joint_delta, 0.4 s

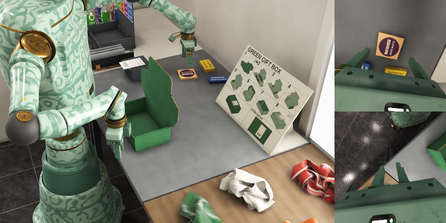R joints 57 77 -70 130 104 -99 83, 325 -325 989, 0 1 -100, -1 100 1, 32. L joints 85 54 -113 60 122 -72 41, 504 480 907, 0 -2 -100, -29 96 -2, 108. Torso joints 412. Base. Camera 600 -1338 1903, -9 81 -59, 99 10 -1

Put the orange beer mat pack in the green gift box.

R500499500500500500500500 L491495502491496510494500 B500500500
